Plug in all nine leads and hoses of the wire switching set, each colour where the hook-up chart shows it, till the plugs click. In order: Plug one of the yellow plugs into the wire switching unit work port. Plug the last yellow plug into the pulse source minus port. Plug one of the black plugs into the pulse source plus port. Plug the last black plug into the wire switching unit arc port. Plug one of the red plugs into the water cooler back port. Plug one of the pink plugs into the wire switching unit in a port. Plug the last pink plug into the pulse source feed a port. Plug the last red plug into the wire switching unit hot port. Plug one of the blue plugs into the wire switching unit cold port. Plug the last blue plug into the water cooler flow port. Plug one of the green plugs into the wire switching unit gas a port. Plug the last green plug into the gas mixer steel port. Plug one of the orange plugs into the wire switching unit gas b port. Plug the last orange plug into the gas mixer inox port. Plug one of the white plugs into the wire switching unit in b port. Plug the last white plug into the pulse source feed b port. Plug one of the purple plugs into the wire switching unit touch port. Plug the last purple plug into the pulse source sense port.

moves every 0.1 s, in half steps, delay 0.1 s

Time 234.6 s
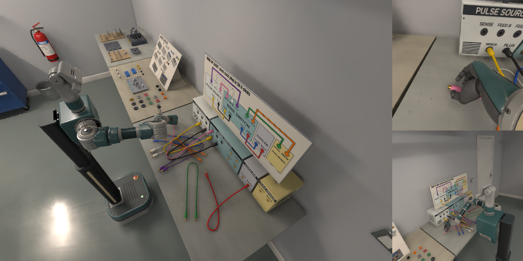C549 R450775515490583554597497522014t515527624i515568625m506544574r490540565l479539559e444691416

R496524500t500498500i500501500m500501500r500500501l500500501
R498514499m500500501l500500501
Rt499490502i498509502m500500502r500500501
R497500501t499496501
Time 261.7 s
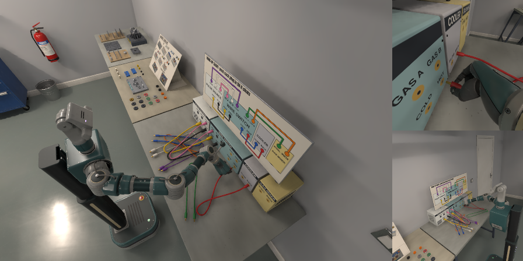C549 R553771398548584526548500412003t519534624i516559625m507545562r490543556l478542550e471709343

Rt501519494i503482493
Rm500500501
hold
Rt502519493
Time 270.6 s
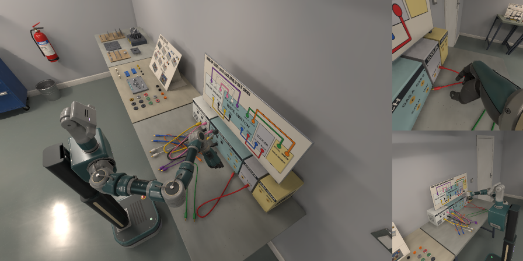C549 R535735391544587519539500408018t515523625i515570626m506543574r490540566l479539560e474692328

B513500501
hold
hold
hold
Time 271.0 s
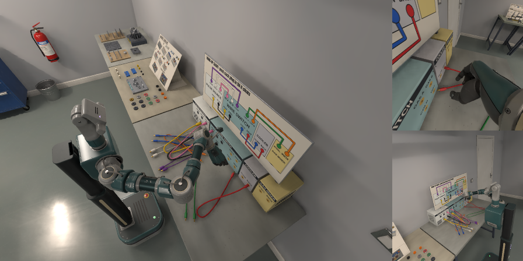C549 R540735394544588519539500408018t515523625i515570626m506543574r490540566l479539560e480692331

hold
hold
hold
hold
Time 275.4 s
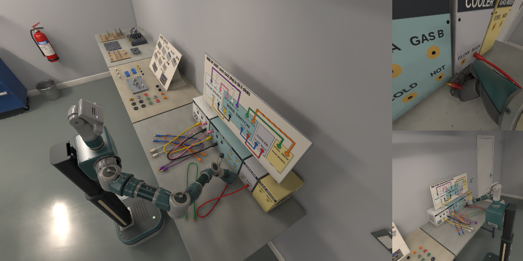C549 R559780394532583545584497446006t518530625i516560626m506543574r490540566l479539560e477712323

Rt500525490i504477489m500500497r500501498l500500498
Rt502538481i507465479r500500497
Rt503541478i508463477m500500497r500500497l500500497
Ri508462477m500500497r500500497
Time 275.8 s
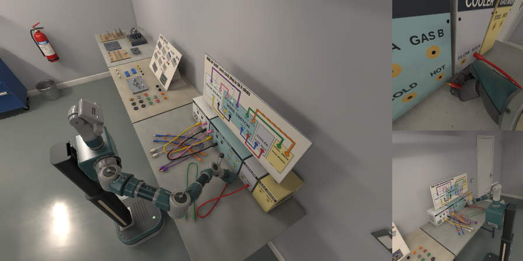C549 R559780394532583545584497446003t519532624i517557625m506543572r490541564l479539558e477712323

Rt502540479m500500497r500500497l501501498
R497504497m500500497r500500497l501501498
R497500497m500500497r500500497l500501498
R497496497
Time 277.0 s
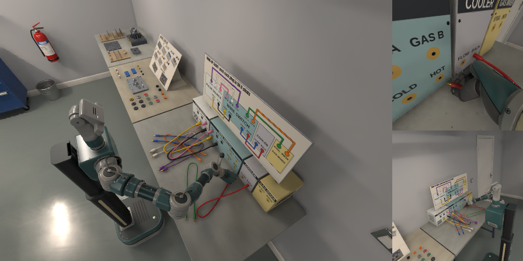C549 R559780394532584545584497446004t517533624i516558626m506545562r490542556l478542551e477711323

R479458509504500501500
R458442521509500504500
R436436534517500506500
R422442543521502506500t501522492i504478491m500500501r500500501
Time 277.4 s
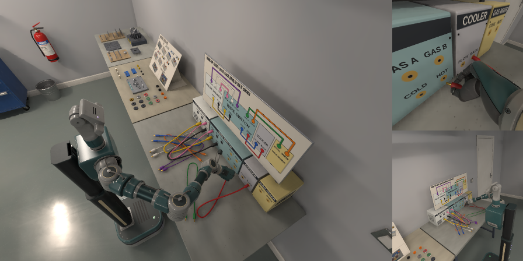C549 R553770397530582549584501446004t517532624i516558626m506545562r490543555l478542551e476708320

R415448549523502507500t502526490i505474488
R414448553523502507500t503530487i506471485e496486488
R421440551522504504500t504533485i505467482e500482496
R432426549519506501500t506537482i507464479
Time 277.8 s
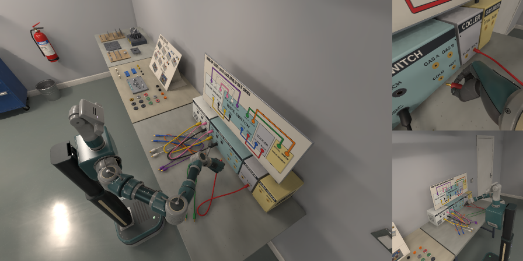C549 R536758407528574561583514446004t515533624i516558626m506545563r490543556l478542551e475705315

R448424542513510499500t506540479i508462476
R480468514504522501500
R506526483494532504500
R521558455483536504500t506537482i507464479
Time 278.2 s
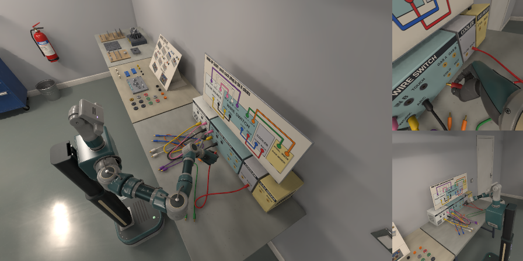C549 R529749413536570562575518437003t515533624i516558626m506545563r490543556l478542551e476702318

R526560437473534503500t505529487i505470485m500501499r500500499
R533558434471532504500t505522492i504478490
R543556441471530504500t505523491i504477489m500500499
R563550468477524504500t505528489i505473487
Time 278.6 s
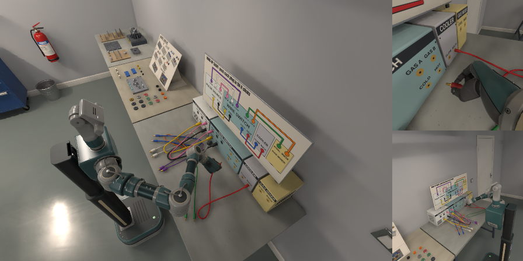C549 R536762399546580539557507418004t516533624i516558626m506546562r490543555l478542551e478706323

R575542494486518503500t504531486i506469484m500499501
R566528512493510502500t504535483i507466481
R545510517t505538481i507463478
R521500512t506539479i508461476
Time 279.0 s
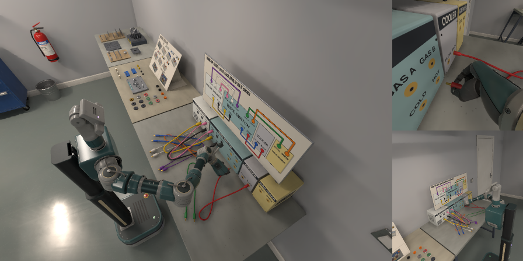C549 R551770397547584526548500412003t517533624i516558626m506545563r490543555l478542551e480709335

R507498505
Rt505533484i507467482m500501499
Rt503525490i505474488r500501499l500500499
R497498503500502500500t502520493i504478491
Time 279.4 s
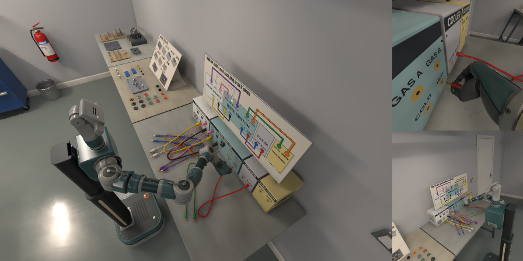C549 R553771398548584526548500412003t518533624i516558625m506545562r490543555l478542550e481710337

Rt502518494i504480492
Rr500500501l501500501
hold
Rt503519493i500479491m500499501
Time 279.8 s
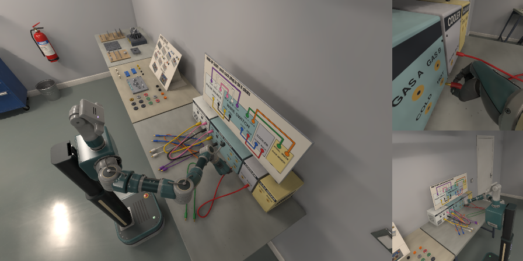C549 R553771398548584526547500412004t517533624i520559626m506546562r490544555l478542550e481710338

hold
hold
Rt506519494i495478490
hold
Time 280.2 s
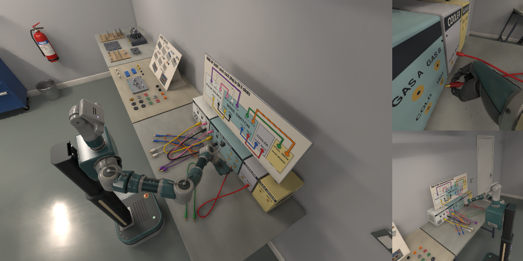C549 R553771398548584526547500412003t516533624i526557626m506545563r490544556l478542551e481710338

Rt508519493
Rt507521493i503482493
Rt503521492i503483493
hold
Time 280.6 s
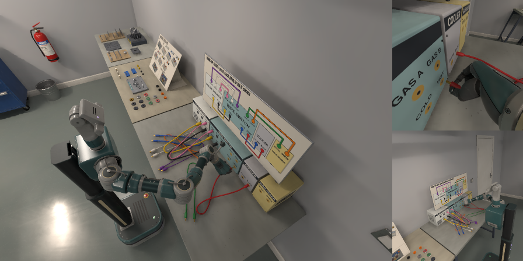C549 R553771398548584526547500412004t522532624i517558626m506545563r490544556l478542551e481710338

Rt499520493i502481492
R500498500499500502500
R505500504495504507500t499517494
R506500507494506511500t500520493i504479491
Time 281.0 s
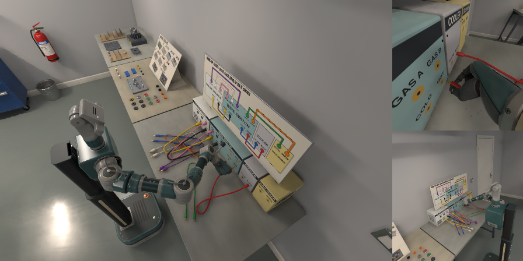C549 R553771398547585525547500412003t522534624i516558626m506545563r490544556l478542551e481710338

R506500507494506511500t500524491i505475489
R505500504495504509500t499518494i503480492
hold
R497498501499502502500i504480492
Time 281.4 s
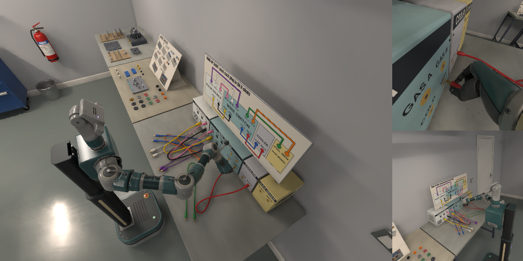C549 R555771399541589520544500410003t521533624i516558626m506545563r490544556l478542551e481710343

hold
Rt500521493i504478491
Rt500519493i502479491
hold
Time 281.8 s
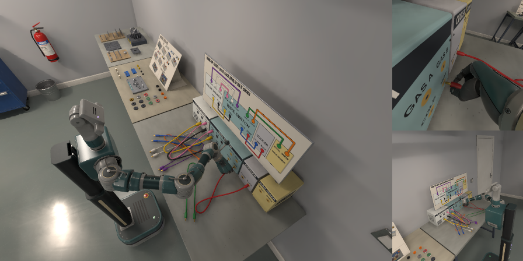C549 R555771399541589520543500410004t519533624i519559626m506545563r490544556l478542551e482710344

Rt502519493
Rt503519493
hold
hold
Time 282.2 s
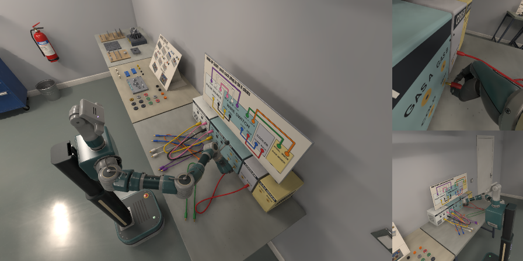C549 R555771399541589520543500410004t518533624i519558626m506545563r490544556l478542551e482710344

hold
hold
hold
hold
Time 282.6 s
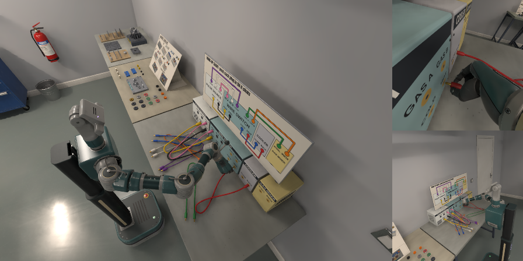C549 R555771399541589520543500410004t518533624i519558626m506545563r490544556l478542551e482710344

Rt504519493
hold
R498500499
R501504498
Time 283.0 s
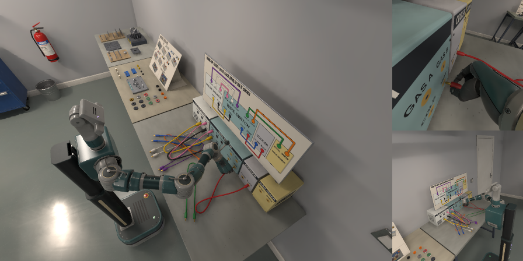C549 R555771399541589520543500410004t519532624i519558626m506545563r490544556l478542551e482710344

R504506500
R505502504499500502500
R506498507497502503500t502521493i501478491
R505494508496510505500t502520493
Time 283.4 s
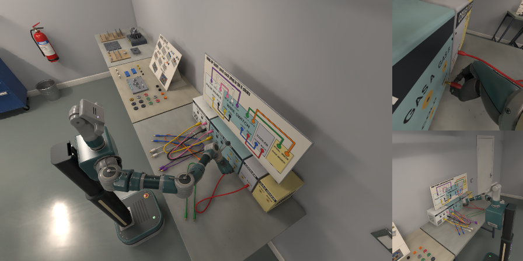C549 R556772399540590519543500410004t519533624i519558626m506545563r490544556l478542551e482710345

R507492515495516509500t504524491i501474488
R508492520493518512500t506528488i500467482
R501494513496512509500t508524490i500471485
Rt509529488i504470485
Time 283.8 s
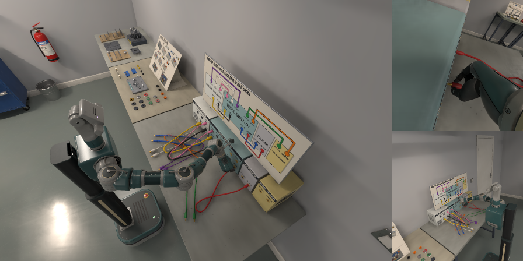C549 R557772401535593511533499406003t516533624i517559626m506545563r490544556l478542551e481711355

R500498500500502500500t509533485i507467483
Rt509537482i508465480
Rt509540479i509462477
hold
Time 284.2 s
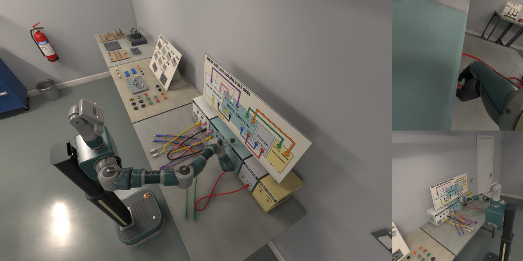C549 R557771401535593511532499405003t517533624i516558626m506545563r490544556l478542551e481710357

R505498504500504500500
R508498507499510502500
R509498510499512502500
R512498513500512500500
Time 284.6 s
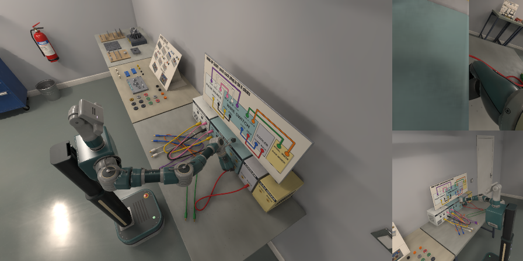C549 R558771401534594509528499404003t516534624i516558626m506545563r490544556l478542551e481711359

R513500511500510500500
R513500511500506500500
R512500513501504498500
R511500511501504498500t514537480i510459475
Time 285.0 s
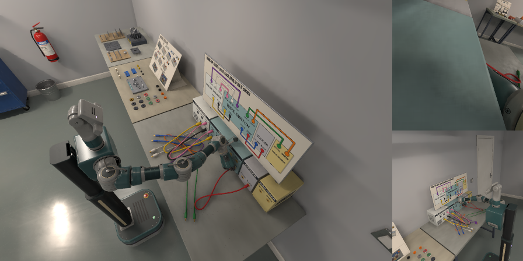C549 R559771402534594506523499403002t513535623i515560626m506545563r490544556l478542551e480711367

Rt507536480i509458475
hold
hold
hold
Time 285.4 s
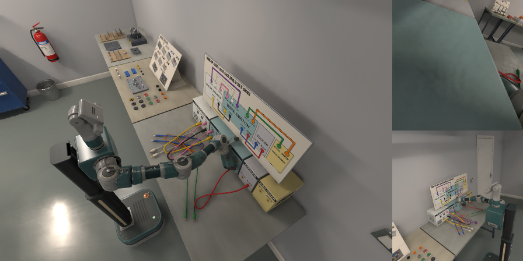C549 R561771403534594506521499402001t511537622i515562626m506545563r490544556l478542551e479712370

R497500501t507527488i507466483
R496498499t502509497i502487496
R496498500t500499500i500501500
R496498500
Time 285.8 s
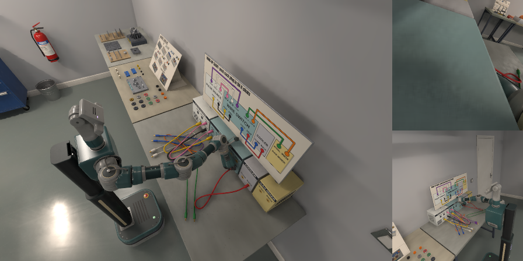C549 R560771403534594506521499402002t512536623i515562626m506545563r490544556l478542551e479711368

Rt500499500i500501500
R494496500t500498500i500501500
R484480496t501494500i500504499m500500502r500499501l500499501
R470460495500498500500t502496501i500502499r500499502
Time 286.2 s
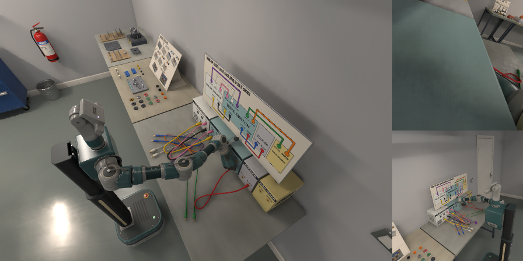C549 R560771403534594506521499402006t511534623i515565627m506545563r490544556l478542551e480711367

R444440496501492498500t502492501i500505499m500497504r500498506l501498505
R421430500501484498500t502493501m500499506r500499504l500499504
R406430505501472498500m500500504r500497504
R401436514499460497500m500501506r500498504l501498503
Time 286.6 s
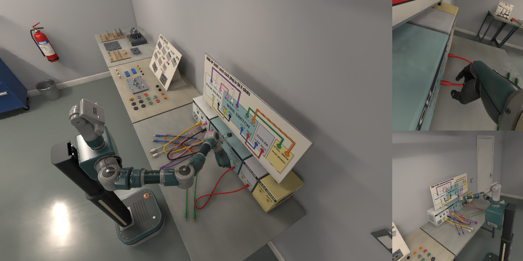C549 R547758402535593510530499404016t514525624i515570625m506543568r490542561l478540555e482705354

R396444521499452497500t501499500m500500502r500499504
R396450527501448498500t501499500i500499500m500500502l501499503
R397458530503448499500m500500502
R398464532503448499500r500500501
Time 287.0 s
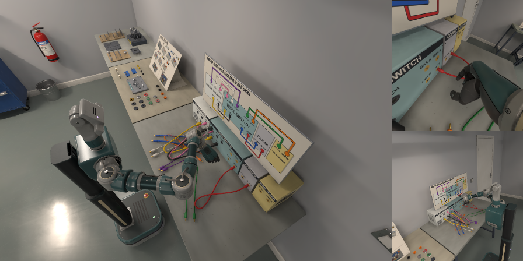C549 R526747407532592522560498420018t515524624i515571625m506543572r490540565l479538558e481698338

R401468537503448499500m500500502l500501501e493480467
R401472542503448499500e494482481
R400476546503448499500e496486488
R401480546503448499500
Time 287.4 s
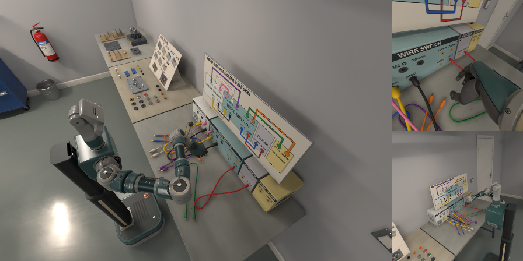C549 R505740416523591534585498448018t515523624i515570625m507543574r490540566l479539559e480694332

R403484547503448499500
R404486550504448500500
R406488552504448500500
R408492553504448500500
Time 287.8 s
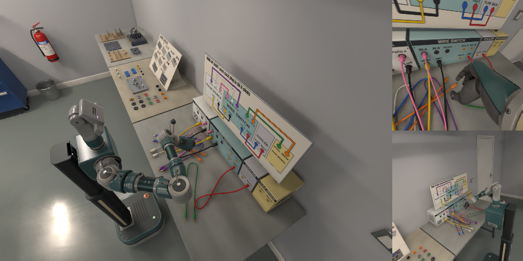C549 R484737426509590543599497484018t515523624i515570625m507543574r490540566l479539560e480692332

R409496554504448501500
R412496552504448501500
R414498553504448501500e503498520
R414500553504448501500
